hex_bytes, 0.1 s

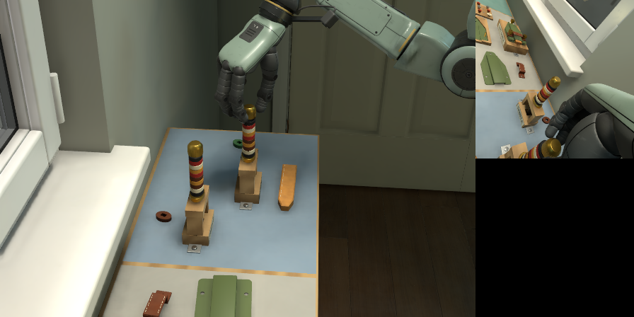R 21 624 1139, -1 100 1, -81 0 -59, 28, tips 20 32 149, 30 79 150, 8 80 150, -13 49 79. Camera 813, 0 54 84, 100 0 0

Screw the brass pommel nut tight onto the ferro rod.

7FE8048017F480469FD327FF8268008007E18008007E1800800800800
